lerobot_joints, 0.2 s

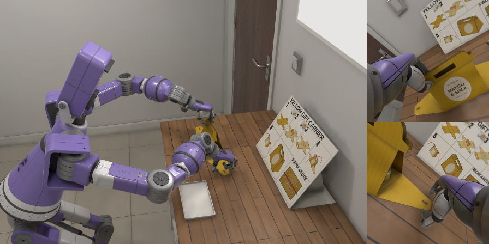R joints 105 27 -74 78 43 -69 53, 685 -104 14, 3 0 -100, 100 -1 3, 35, tips 15 13 111, 15 82 112, 6 44 74, -10 41 66. L joints 123 37 -88 88 51 -64 60, 688 133 116, 17 0 -99, -99 1 -17, 10, tips 16 -38 122, 21 -63 124, 4 -64 124, -13 -63 121. Torso joints 334. Base. Camera 222 -1256 1065, 20 82 -54, 96 -27 -4
{"right_j1.pos": 104.7, "right_j2.pos": 27.5, "right_j3.pos": -73.8, "right_j4.pos": 77.7, "right_j5.pos": 43.1, "right_j6.pos": -68.5, "right_j7.pos": 52.5, "right_grip.pos": 36, "right_thumb_x.pos": 15.3, "right_thumb_y.pos": 12.8, "right_thumb_z.pos": 110.7, "right_index_x.pos": 15.5, "right_index_y.pos": 81.6, "right_index_z.pos": 111.7, "right_middle_x.pos": 6.3, "right_middle_y.pos": 43.7, "right_middle_z.pos": 74.0, "right_ring_x.pos": -10.3, "right_ring_y.pos": 40.5, "right_ring_z.pos": 65.9, "left_j1.pos": 123.0, "left_j2.pos": 36.7, "left_j3.pos": -88.0, "left_j4.pos": 88.1, "left_j5.pos": 51.1, "left_j6.pos": -64.4, "left_j7.pos": 59.6, "left_grip.pos": 10, "left_thumb_x.pos": 15.7, "left_thumb_y.pos": -38.1, "left_thumb_z.pos": 122.4, "left_index_x.pos": 21.1, "left_index_y.pos": -62.6, "left_index_z.pos": 124.5, "left_middle_x.pos": 4.4, "left_middle_y.pos": -63.6, "left_middle_z.pos": 124.2, "left_ring_x.pos": -12.7, "left_ring_y.pos": -63.4, "left_ring_z.pos": 121.4, "t1.pos": 333.5, "forward.pos": 0.0, "left.pos": 0.0, "turn_left.pos": 0.0}

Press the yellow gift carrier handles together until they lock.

{"right_j1.pos": 104.7, "right_j2.pos": 27.4, "right_j3.pos": -73.8, "right_j4.pos": 77.6, "right_j5.pos": 43.1, "right_j6.pos": -68.5, "right_j7.pos": 52.5, "right_grip.pos": 37, "right_thumb_x.pos": 15.2, "right_thumb_y.pos": 12.4, "right_thumb_z.pos": 110.4, "right_index_x.pos": 15.5, "right_index_y.pos": 81.7, "right_index_z.pos": 111.6, "right_middle_x.pos": 6.3, "right_middle_y.pos": 43.7, "right_middle_z.pos": 74.1, "right_ring_x.pos": -10.3, "right_ring_y.pos": 40.5, "right_ring_z.pos": 66.0, "left_j1.pos": 122.9, "left_j2.pos": 36.6, "left_j3.pos": -88.0, "left_j4.pos": 88.0, "left_j5.pos": 51.1, "left_j6.pos": -64.4, "left_j7.pos": 59.5, "left_grip.pos": 0, "left_thumb_x.pos": 15.7, "left_thumb_y.pos": -41.2, "left_thumb_z.pos": 121.5, "left_index_x.pos": 21.1, "left_index_y.pos": -58.5, "left_index_z.pos": 123.5, "left_middle_x.pos": 4.4, "left_middle_y.pos": -61.7, "left_middle_z.pos": 124.1, "left_ring_x.pos": -12.6, "left_ring_y.pos": -62.7, "left_ring_z.pos": 121.2, "t1.pos": 333.5, "forward.pos": 0.0, "left.pos": 0.0, "turn_left.pos": 0.0}
